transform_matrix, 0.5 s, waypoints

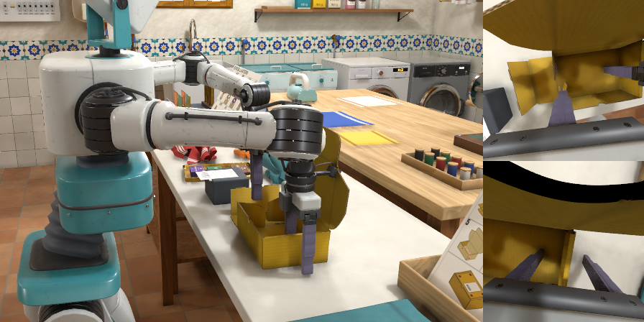R 449 -138 16, 0 -3 -100, -5 -100 3, 99. L 421 81 93, 0 -9 -100, -4 -99 9, 0. Base. Camera 0 -1149 578, 28 91 -29, 96 -29 1
right matrix: 0.999 -0.047 0.003 0.449 -0.047 -0.998 -0.030 -0.138 0.004 0.030 -1.000 0.016; gripper: 0.099
left matrix: 0.999 -0.038 -0.001 0.421 -0.038 -0.995 -0.093 0.081 0.002 0.093 -0.996 0.093; gripper: 0.000
base: 0.000 0.000 0.000

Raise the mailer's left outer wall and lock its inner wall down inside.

right matrix: 0.999 -0.048 -0.001 0.448 -0.048 -0.997 -0.052 -0.139 0.001 0.052 -0.999 0.010; gripper: 0.100
left matrix: 0.999 -0.039 -0.005 0.457 -0.039 -0.990 -0.139 0.138 0.001 0.139 -0.990 0.119; gripper: 0.050
